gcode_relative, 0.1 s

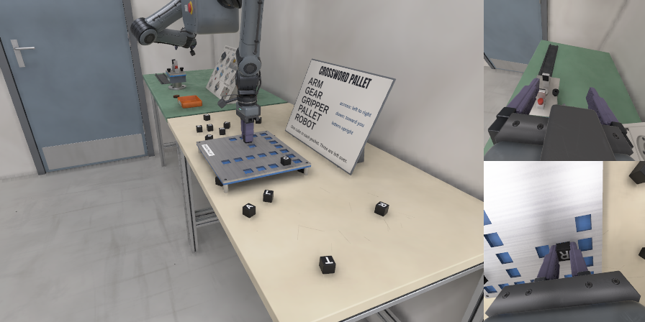R -1 -423 901, 0 0 -100, -1 100 0, 24. L 0 637 1109, 0 91 -42, 100 0 -1, 94. Base. Camera -383 -1396 1324, 31 84 -45, 94 -35 -2

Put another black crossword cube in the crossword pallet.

T1 G91 G1 X-0.3 Y-0.1 Z-1.1 A0.0 B0.0 C0.0 S38.7
